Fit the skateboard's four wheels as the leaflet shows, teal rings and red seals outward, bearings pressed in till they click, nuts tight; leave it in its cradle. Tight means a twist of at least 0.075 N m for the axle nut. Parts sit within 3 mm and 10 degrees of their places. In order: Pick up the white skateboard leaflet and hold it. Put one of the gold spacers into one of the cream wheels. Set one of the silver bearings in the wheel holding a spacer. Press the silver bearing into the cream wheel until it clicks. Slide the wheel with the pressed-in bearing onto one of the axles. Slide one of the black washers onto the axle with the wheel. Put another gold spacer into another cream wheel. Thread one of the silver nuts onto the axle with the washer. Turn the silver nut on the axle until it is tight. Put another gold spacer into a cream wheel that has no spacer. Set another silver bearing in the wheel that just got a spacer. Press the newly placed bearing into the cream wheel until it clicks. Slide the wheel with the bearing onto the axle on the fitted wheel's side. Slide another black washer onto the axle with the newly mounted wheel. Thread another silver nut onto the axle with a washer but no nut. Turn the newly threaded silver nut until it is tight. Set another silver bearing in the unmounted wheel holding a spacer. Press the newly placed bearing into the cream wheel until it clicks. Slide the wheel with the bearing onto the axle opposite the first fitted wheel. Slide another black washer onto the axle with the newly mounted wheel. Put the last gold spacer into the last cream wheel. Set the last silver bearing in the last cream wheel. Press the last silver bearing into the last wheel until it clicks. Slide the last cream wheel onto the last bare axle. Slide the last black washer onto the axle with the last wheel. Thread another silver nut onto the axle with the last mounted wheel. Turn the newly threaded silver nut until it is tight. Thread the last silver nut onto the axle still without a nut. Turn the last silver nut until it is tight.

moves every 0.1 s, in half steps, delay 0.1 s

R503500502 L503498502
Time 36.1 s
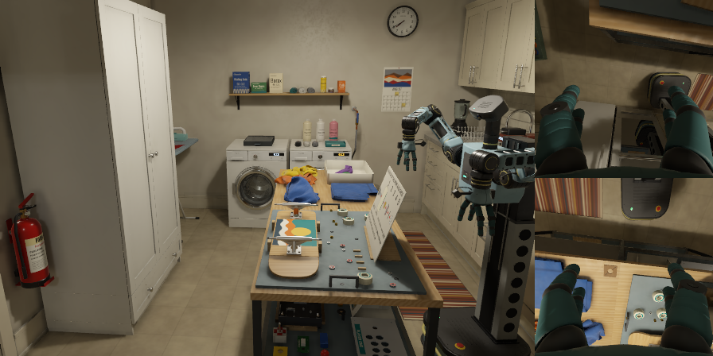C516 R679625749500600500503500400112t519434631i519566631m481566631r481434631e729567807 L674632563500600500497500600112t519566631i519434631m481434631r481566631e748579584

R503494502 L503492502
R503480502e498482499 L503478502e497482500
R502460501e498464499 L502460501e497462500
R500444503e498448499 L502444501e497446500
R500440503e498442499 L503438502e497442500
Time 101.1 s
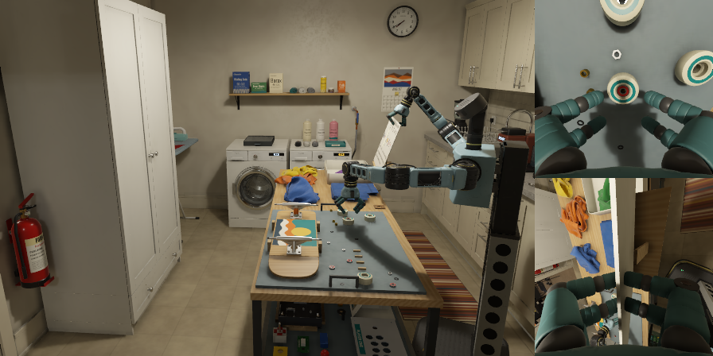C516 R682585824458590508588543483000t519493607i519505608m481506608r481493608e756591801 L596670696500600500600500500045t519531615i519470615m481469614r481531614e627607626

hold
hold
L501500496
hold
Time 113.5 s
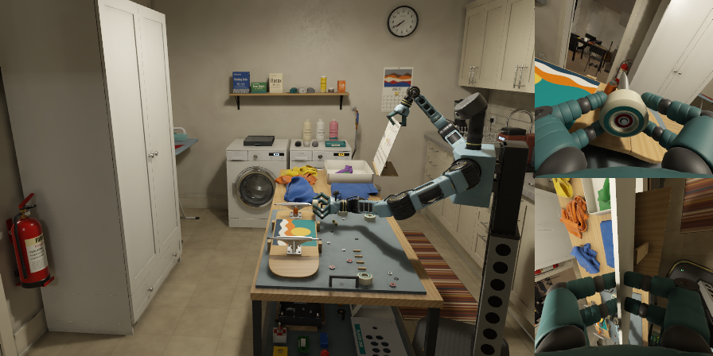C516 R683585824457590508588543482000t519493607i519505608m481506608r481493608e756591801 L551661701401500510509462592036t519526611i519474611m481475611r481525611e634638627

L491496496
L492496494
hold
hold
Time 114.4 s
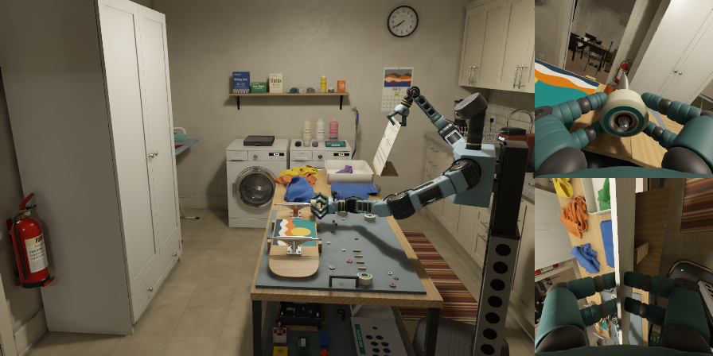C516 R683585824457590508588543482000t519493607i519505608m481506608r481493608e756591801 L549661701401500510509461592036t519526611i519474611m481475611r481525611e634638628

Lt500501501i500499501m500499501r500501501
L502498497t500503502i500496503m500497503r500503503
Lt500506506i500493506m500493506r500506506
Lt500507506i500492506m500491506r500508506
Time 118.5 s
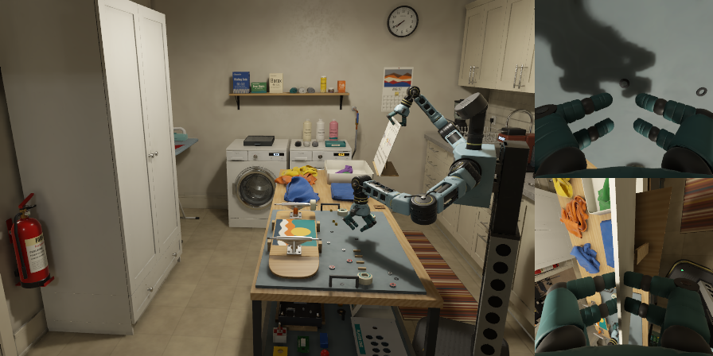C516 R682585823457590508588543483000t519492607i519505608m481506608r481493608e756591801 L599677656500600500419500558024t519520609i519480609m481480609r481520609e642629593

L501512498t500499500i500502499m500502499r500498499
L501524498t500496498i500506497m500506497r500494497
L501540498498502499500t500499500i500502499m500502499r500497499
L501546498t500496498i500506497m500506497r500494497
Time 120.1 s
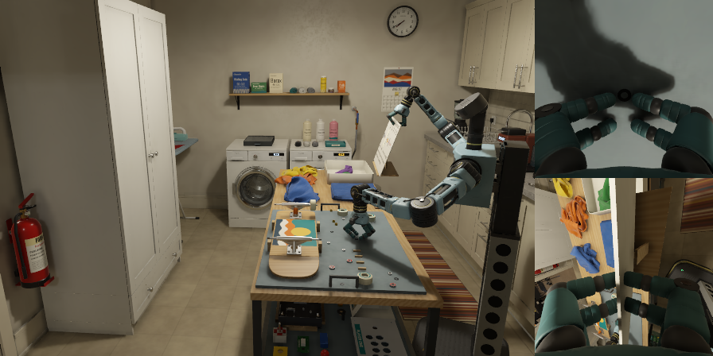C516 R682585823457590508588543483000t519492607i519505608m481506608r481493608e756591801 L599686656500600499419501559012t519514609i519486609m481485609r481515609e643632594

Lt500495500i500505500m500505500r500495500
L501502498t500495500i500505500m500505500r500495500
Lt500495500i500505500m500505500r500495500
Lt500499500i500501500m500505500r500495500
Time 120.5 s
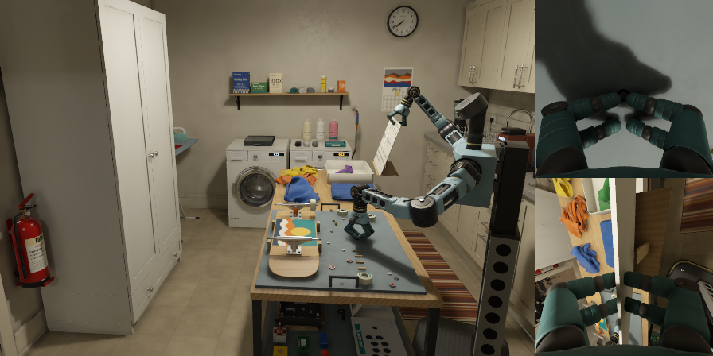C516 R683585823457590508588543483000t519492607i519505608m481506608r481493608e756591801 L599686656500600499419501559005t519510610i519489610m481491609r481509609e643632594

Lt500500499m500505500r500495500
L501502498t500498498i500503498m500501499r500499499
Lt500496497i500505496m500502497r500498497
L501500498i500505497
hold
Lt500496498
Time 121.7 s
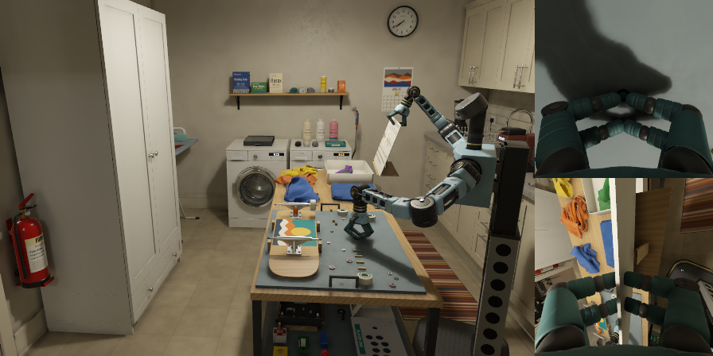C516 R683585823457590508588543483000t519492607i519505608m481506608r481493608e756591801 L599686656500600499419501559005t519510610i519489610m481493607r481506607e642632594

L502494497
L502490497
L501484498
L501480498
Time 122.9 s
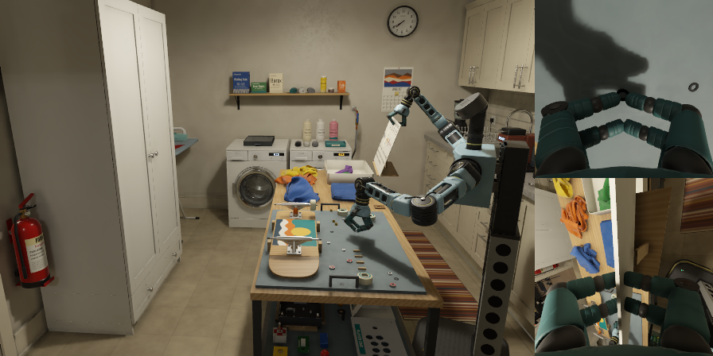C516 R682585823458590508588543483000t519492607i519505608m481506608r481493608e756591801 L598678661488599503418489557005t519509609i519488610m481493607r481506607e642630593

L495484538509494531500
L495484538509494531500
L495484538509494531500
L496484536509494531500
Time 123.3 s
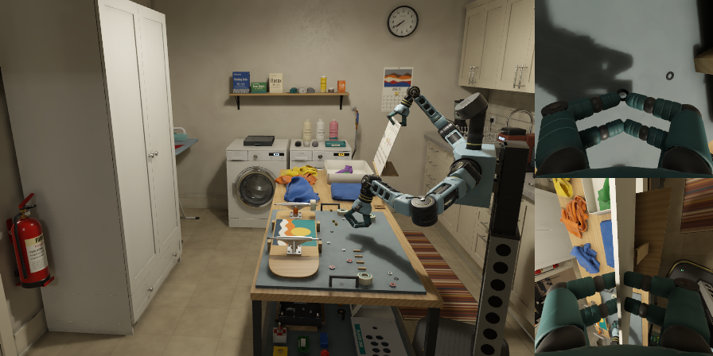C516 R682585823458590508588543483000t519492607i519505608m481506608r481493608e756591801 L596676668469595507420470552005t519509609i519488610m481493607r481506607e642631593

L494484535509494531500
L494484535509494531500i500507495
L495484538509496531500
L493484537509496531500
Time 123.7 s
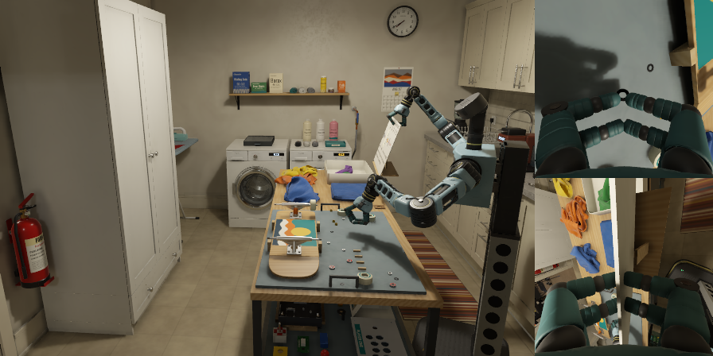C516 R682585823457590508588543483000t519492607i519505608m481506608r481493608e756591801 L595673674454588510425456548005t519509609i519488610m481493607r481506607e642632595

L493484537509494531500
L493486537509494531500
Rt500510492 L493486537509494531500
L491486536509494531500
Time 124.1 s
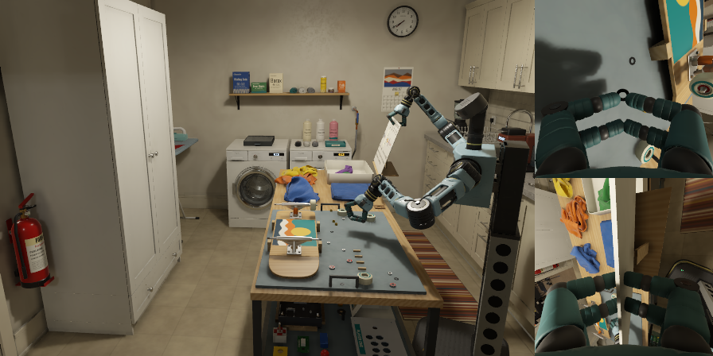C516 R682585823458590508588543483000t519492607i519505608m481506608r481493608e756591801 L593671680439579513432441544005t519509610i519488610m481493607r481506607e642635598

L485486534509494531500
L478488531509494531500
L470490528509496531500
L467490525509496531500
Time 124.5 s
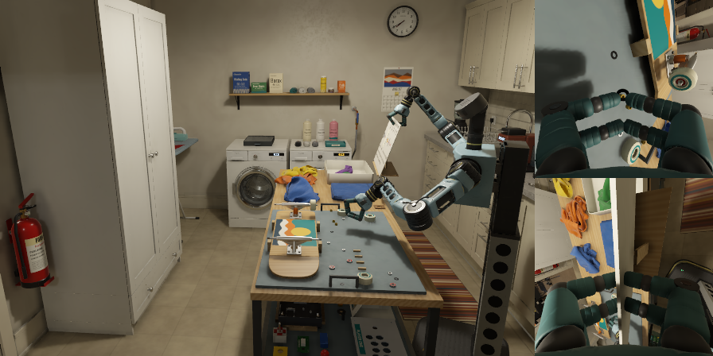C516 R683585824457590508588543483000t519493607i519506608m481506608r481493608e756591801 L589668687425565514444426537005t519509610i519488610m481493607r481506607e641639603

L465490524509496531500
L464490523508494533500
L462492525508494533500
L461492524508494533500
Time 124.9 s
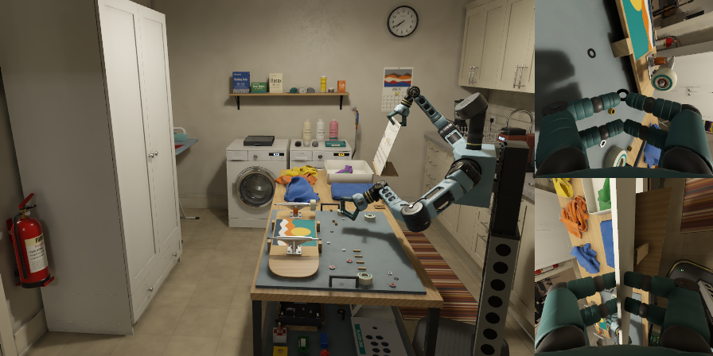C516 R683585823457590508588543483000t519493607i519506608m481506608r481493608e756591801 L583666691414549514457416532005t519509610i519488610m481493607r481506607e641642607

L461492524509494531500
L461492524509496531500
L461492524509496531500
L460492525509496531500
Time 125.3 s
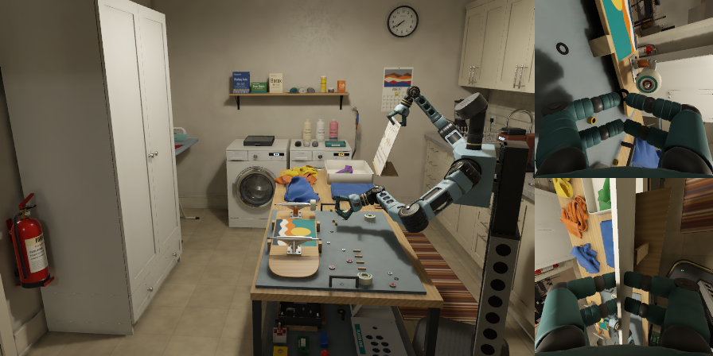C516 R683585824457590508588543483000t519493607i519506608m481506608r481493608e756591801 L576665696407533514471408527005t519509610i519488610m481493607r481506607e640645612

L460490525509494531500
L461490524509494531500
L461492524509494531500
L463492520508496530500
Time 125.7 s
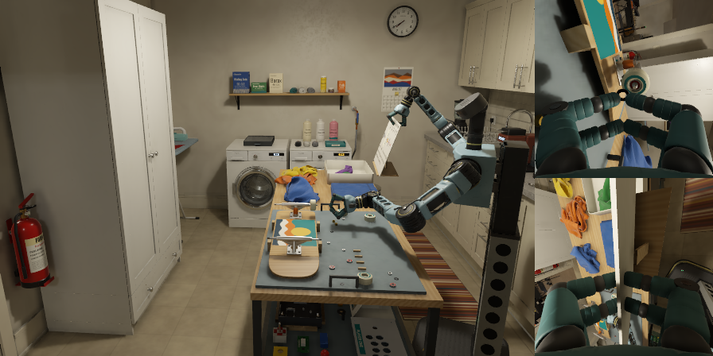C516 R683585824457590508588543483000t519493607i519506608m481506608r481493608e756591801 L569663700402516512487403521005t519509610i519488610m481493607r481506607e640647619

L467494518506496526500
L475494514505496521500
L483496510504498515500t500498499
L489496505
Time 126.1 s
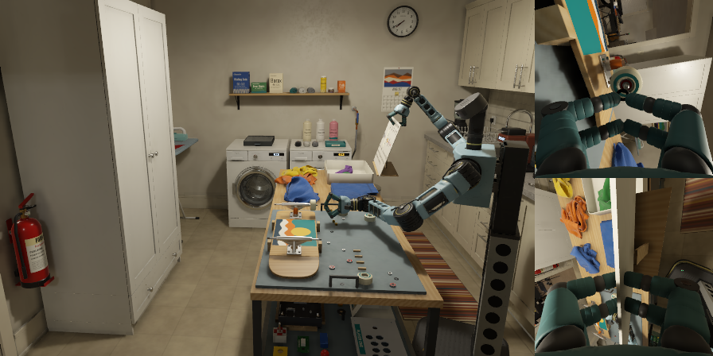C516 R682585824457590508588543483000t519493607i519506608m481506608r481493608e756591801 L564662703400502510499402518005t519509610i519489610m481493607r481506607e640649625

L494498501502500504500
hold
hold
hold
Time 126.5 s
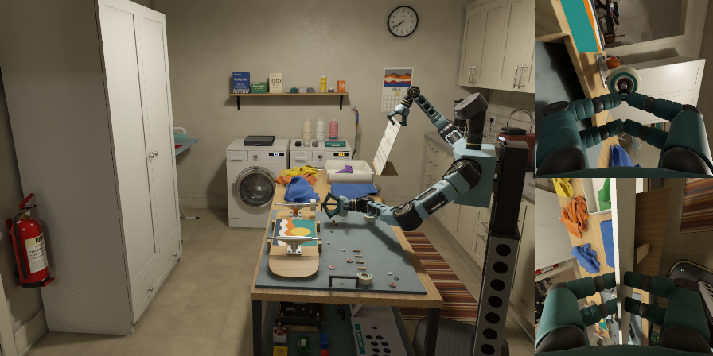C516 R683585824457590508588543483000t519493607i519506608m481506608r481493608e756591801 L563662704400500510501401517005t519510611i519490609m481493607r481506607e640649626

L497500498499500502500
L494500498
L488500499
L486498499t500496497i500505497
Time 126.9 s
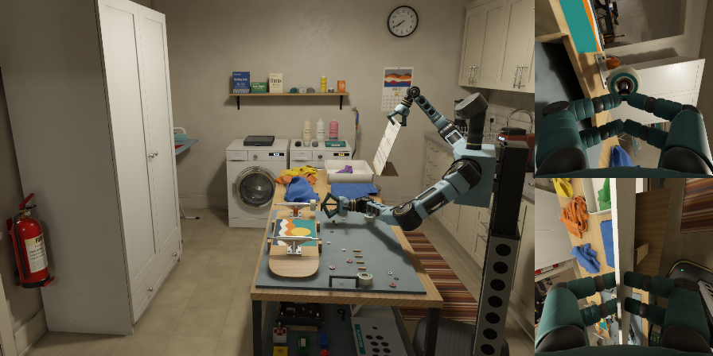C516 R683585824457590508588543483000t519493607i519506608m481506608r481493608e756591801 L562662704400500510502402518005t519510611i519490609m481493607r481506607e640649627

L484498498
L486498499
L488498499
hold
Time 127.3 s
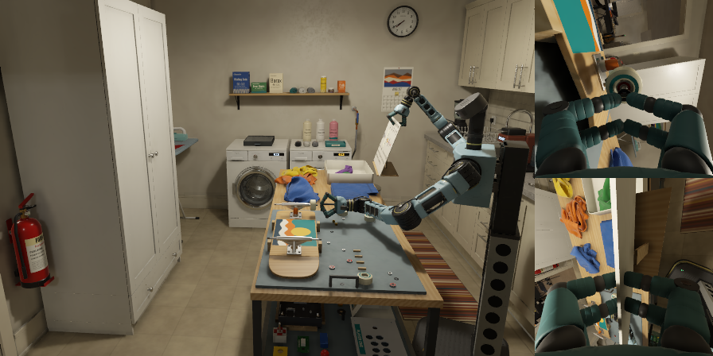C516 R683585824457590508588543483000t519493607i519506608m481506608r481493608e756591801 L560662705400500510502402518005t519510610i519490609m481493607r481506607e640648628

L495498496
hold
hold
hold
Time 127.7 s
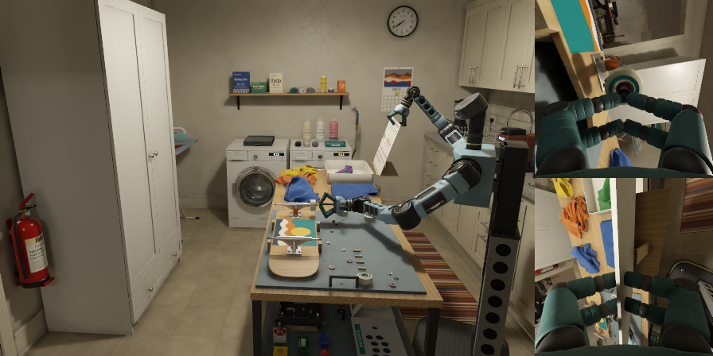C516 R683585824457590508588543483000t519493607i519506608m481506608r481493608e756591801 L559662705400500510502402518005t519510610i519490609m481493607r481506607e640648628

hold
L500500497
L497500498
L494500498
L494498498
L494498498
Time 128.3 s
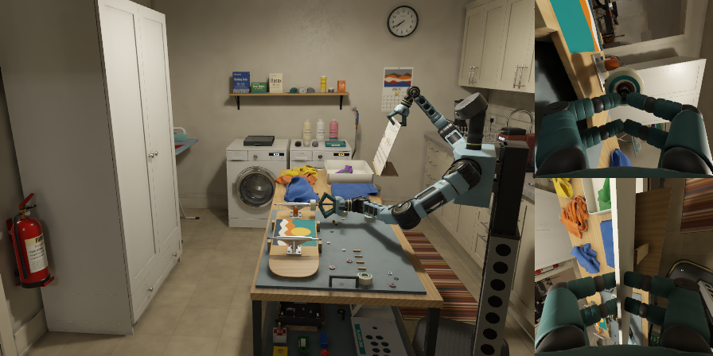C516 R683585824457590508588543483000t519493607i519506608m481506608r481493608e756591801 L558662705400500510502402518005t519510610i519490609m481493607r481506607e640648628

L495498496
L495498496
L495498496t500495496i500504498
L492498497
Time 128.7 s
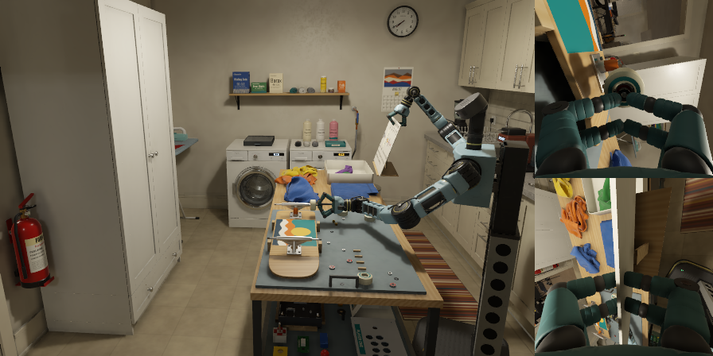C516 R683585824457590508588543483000t519493607i519506608m481506608r481493608e756591801 L557662705400500510502402518005t519510610i519489609m481493607r481506607e640648629

Rt500510490 L491500499
L492500497
L492500497
hold
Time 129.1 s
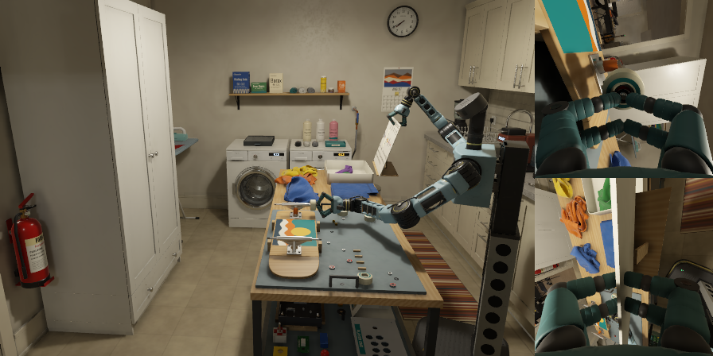C516 R683585824457590508588543482000t519493607i519506608m481506608r481493608e756591801 L556662705400500510502402518005t519510609i519489610m481493607r481506607e639648630

hold
hold
Lt500497498i500504497r500499499
Lt500499500i500501499m500501500r500499500
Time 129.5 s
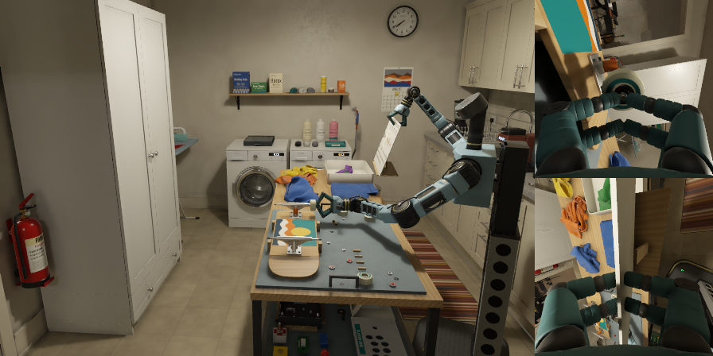C516 R683585824457590508588543482000t519493607i519506608m481506608r481493608e756591801 L555662705400500510502402518005t519509609i519489610m481493607r481507607e639647630

Lt500501500i500499500m500499500r500501500
Lt500503500i500496500m500496500r500503500
Lt500506500i500494500m500494500r500505500
Lt500512500i500491500m500489501r500511501
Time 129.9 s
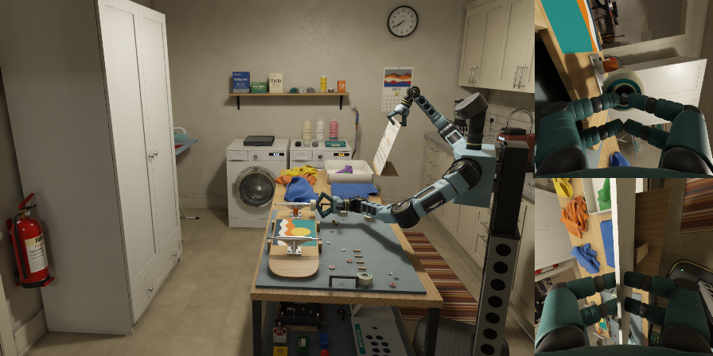C516 R682585824458590508588543483000t519493607i519506608m481506608r481493608e756591801 L555662705400500510502402518010t519512609i519486610m481491608r481509608e639647630

Li500492500m500490501r500511501
Lt500506500i500493500
Lt500501500
Lt500499500i500497499m500498500
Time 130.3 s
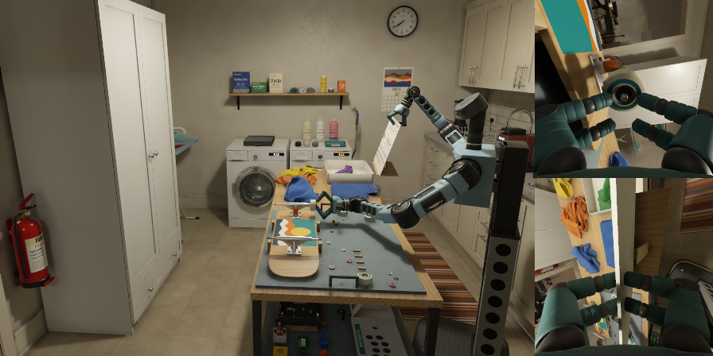C516 R683585824457590508588543483000t519493607i519506608m481506608r481493608e756591801 L555662705400500510502402518026t519521609i519479609m481481609r481519609e639647630

hold
Lt500499500i500500499
L505498496i500502500
L521498491501500498500
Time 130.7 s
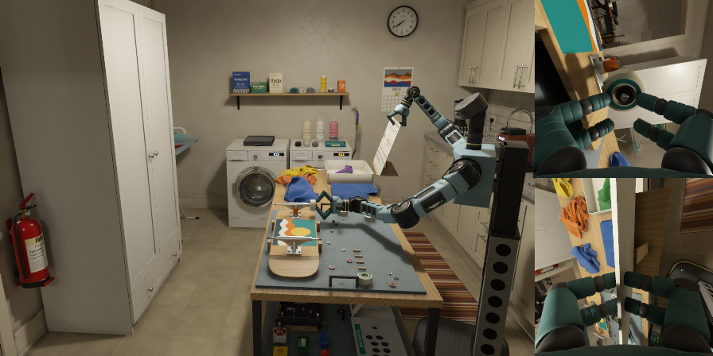C516 R683585824457590508588543483000t519493607i519506608m481506608r481493608e756591801 L555662705400500510502402518027t519520609i519478608m481480609r481520609e639647630

L536498481502500494500
L535496459502498484500
L520494435502496477500
L503492421501494468500
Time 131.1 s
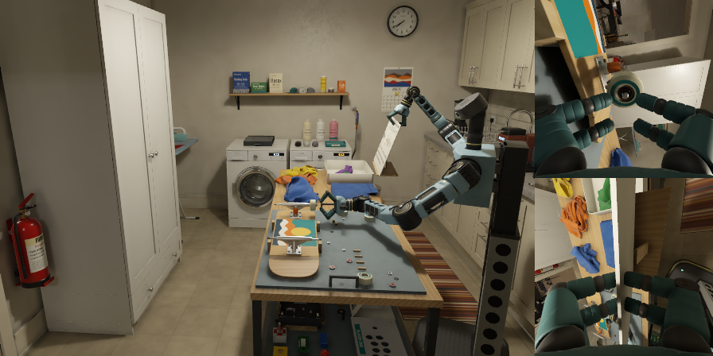C516 R683585824457590508588543483000t519493607i519506608m481506608r481493608e756591801 L560662700401507509495402517025t519520609i519480609m481480609r481520609e640648623

L492492415503494465500
L488492415502494462500
L488492417504494461500
L493492424502494457500
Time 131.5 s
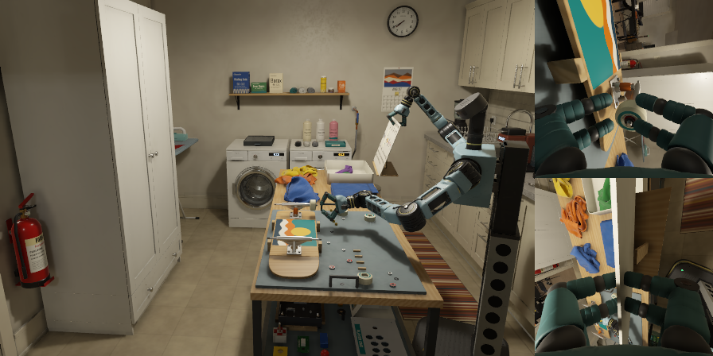C516 R682585824457590508588543483000t519493607i519506608m481506608r481493608e756591801 L558661687404527506474405515024t519520609i519480609m481480609r481520609e640643612

L500492431502492452500
L506492437502492450500
L509492443504492446500
L510492445504492446500
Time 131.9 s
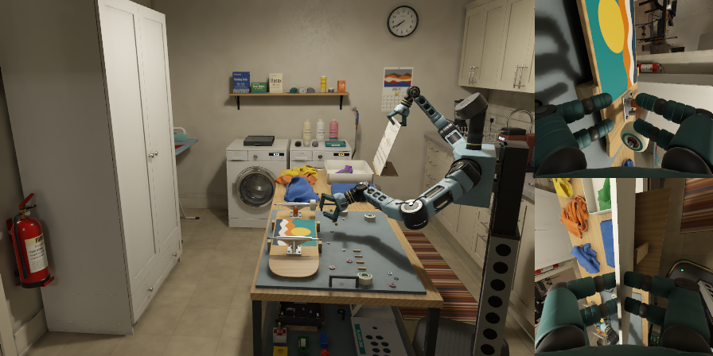C516 R683585823457590508588543483000t519493607i519506608m481506608r481493608e756591801 L558661677412548503452413513024t519520609i519480609m481480609r481520609e639639606

L510494445503492445500
L510494445503492445500
L513494445504492444500
L515494449505490442500
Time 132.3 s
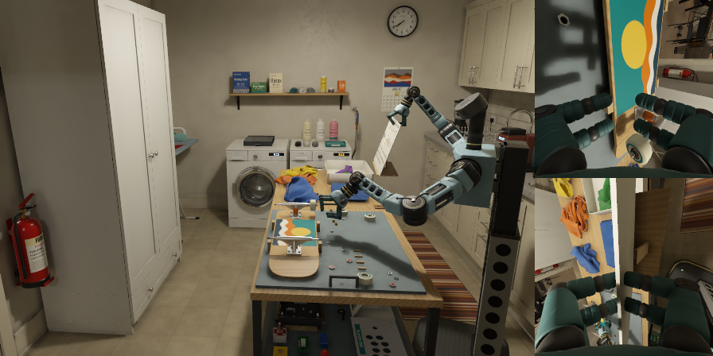C516 R682585823457590508588543483000t519493607i519506608m481506608r481493608e756591801 L560661667434575500425434509024t519520609i519480609m481480609r481520609e638633603

L521494454504490439500
L528496461504490436500
L535498466502490435500
L537498470502490435500
